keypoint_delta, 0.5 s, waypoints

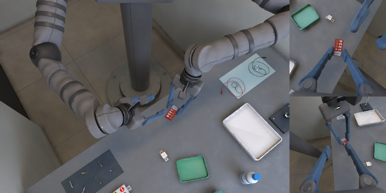R 33 768 300, 62 65 43, 57 1 -82, 56. L 114 835 318, -23 92 -32, -83 -1 56, 28. Camera 1714, 0 92 40, 100 1 0

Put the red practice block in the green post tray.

R427460528538497471506498454 L516514377566500457529499508
